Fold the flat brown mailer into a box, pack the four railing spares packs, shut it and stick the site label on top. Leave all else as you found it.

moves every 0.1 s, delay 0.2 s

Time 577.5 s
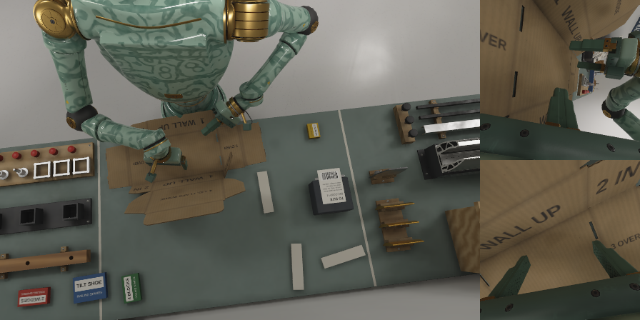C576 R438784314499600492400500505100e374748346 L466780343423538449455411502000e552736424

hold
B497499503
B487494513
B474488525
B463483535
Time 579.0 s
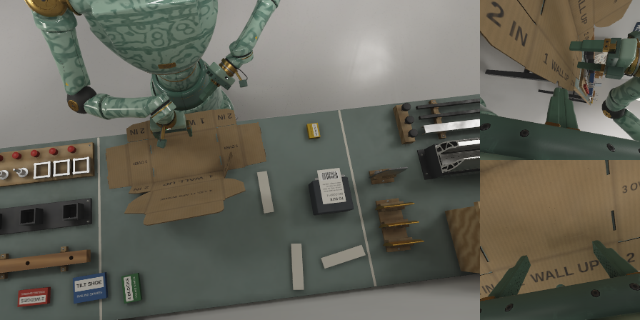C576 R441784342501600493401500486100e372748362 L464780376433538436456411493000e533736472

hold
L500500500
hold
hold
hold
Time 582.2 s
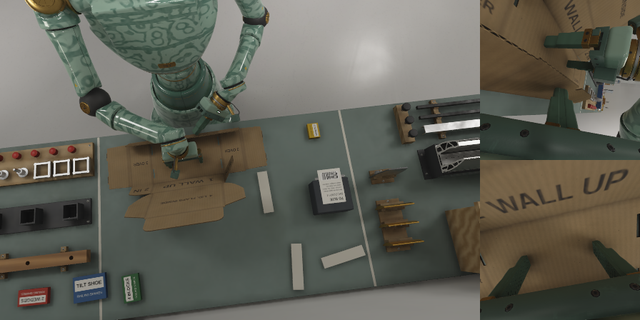C576 R450791319501600492402499482100e386742356 L458779344436546438447415491000e515757448

L520505528499499503500
L523510523
L525514517e526480514
L529512512501505496500e531481503
L531508509502510491500e537480492
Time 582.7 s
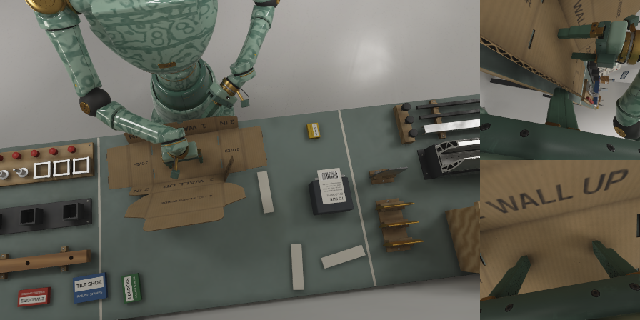C576 R450791319501600492402499482100e386742356 L469781358436543437451413491000e528747461

L533507506503512487500e541477485
L532505504503513485500e538477482
L520502502502509490500e522486488
hold
L500500500
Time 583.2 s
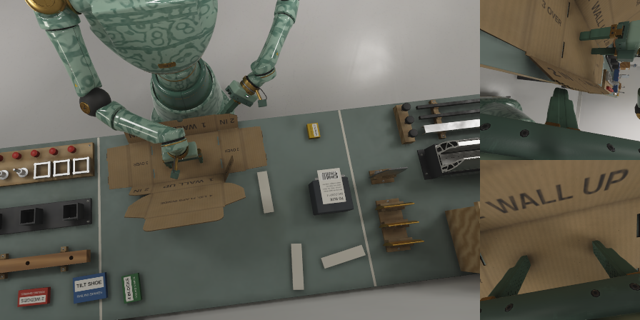C576 R450791319501600493402499482100e386742356 L486785363435558451434425499000e546736455

hold
L501500497
L503497487502502501500
L506493477503505501500
L507492471504506501500
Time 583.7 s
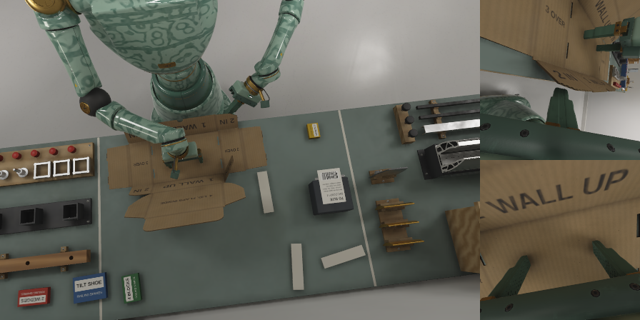C576 R450791319501600492402499482100e386742356 L487785362435559452433425499000e548736452

L505492470504506501500
L499493470505507501500
L492495471506508501500
L484496475507508500500
L478496481507508500500
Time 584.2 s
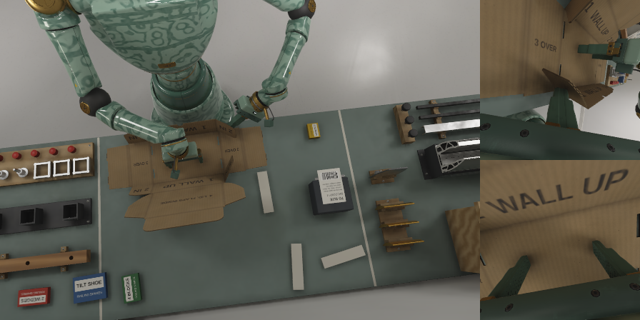C576 R450791319501600492402499482100e386742356 L488781346428561466435424501000e551739430

L472496489507508501500e487509467
L473497497506507501500e487508476
L493498502501502500500
L514499504496496499500
L522501509495493499500
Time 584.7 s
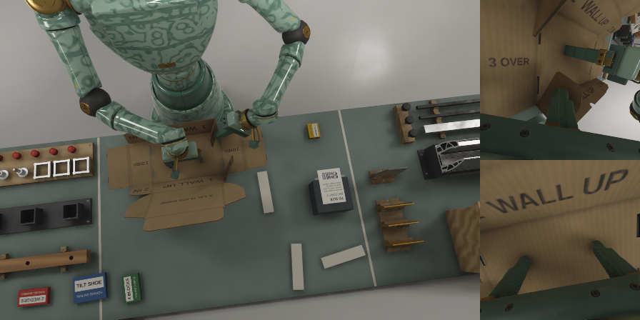C576 R450791319501600493402499482100e386742356 L475779340424563484436423502000e546742416

L521502514495493500500
L519503516494493500500
R497505501501499499471 L517500514495494500500
R491488500 L513483502497497500500
R485468497500500497467 L507467488500499498515
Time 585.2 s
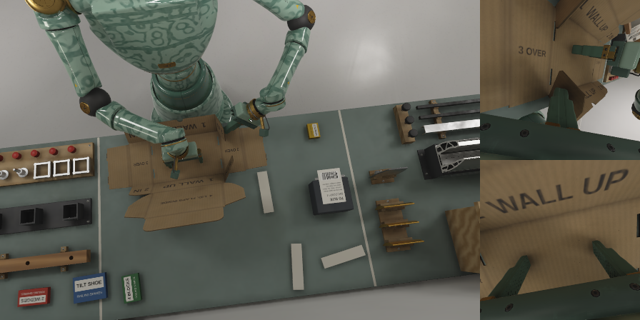C576 R450791319501600493402499482100e386742356 L487780347428562469435424501000e552737433

R474465489501499490500 L492468481504500490500e507492467
R465473484503498482485 L478478479508499481527e496501447
R460481480503497479500 L468489478511498475500e483505429
R458484478503497478484 L463495477512498471520e469503414
R458485479503498477500 L462498478512498469500e457494408
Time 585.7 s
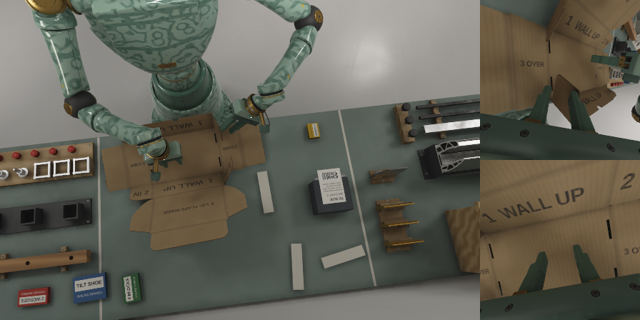C576 R437778314519598496404518480040e366742356 L483767339442577472421439495035e552734411

R458485479503498478485 L463499479512498469519e448483412
R458485478503497478500e473499510 L464505481510498472500e443479428
R460487477503497478493e482497506 L466515484508498477515e442484449
R470494469502498483500e497493493 L470529489505499487500e452503476
R483503460502499489500e514488479 L473540494502500497510
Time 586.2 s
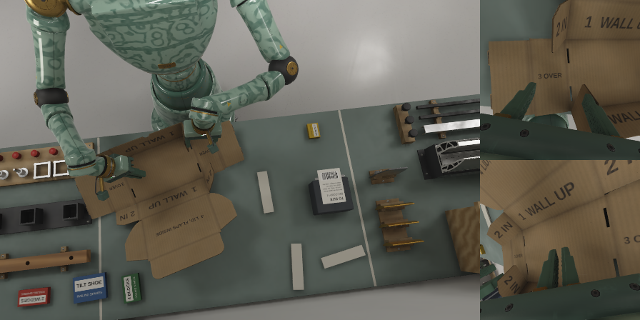C576 R414769301559581504422558478000e348741361 L462769327494599490401492485088e523727369

R497513457501500494500e528483471 L478545496
R507522461e535480471 L484541497499500501500
R511531482e528491484 L491530500
R510535500e516504499 L497520502
R506524505e506507503 L499510502
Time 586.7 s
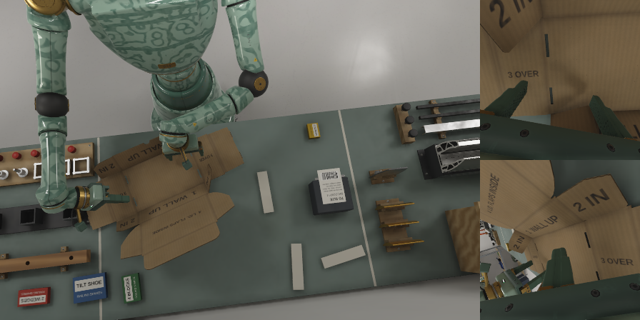C576 R409775281572570506433571479000e360734349 L450789324502600494401501485100e508736370

Re502504501 L500508502
hold
hold
R496491506490490502510
R492480512481481504509
